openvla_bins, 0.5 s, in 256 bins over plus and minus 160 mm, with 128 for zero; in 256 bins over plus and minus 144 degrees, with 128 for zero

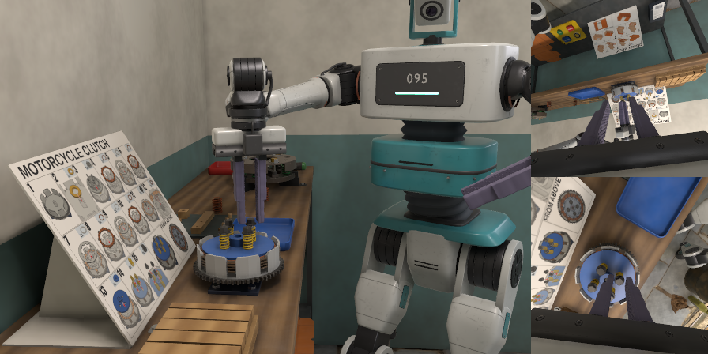R -28 73 935, 2 98 20, 97 -6 22, 24. L 334 32 807, -82 45 36, -30 20 -93, 40. Base. Camera 1196, -2 -98 -20

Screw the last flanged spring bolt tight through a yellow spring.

127 126 127 127 74 117 47 128 128 128 128 128 128 80 128 128 128
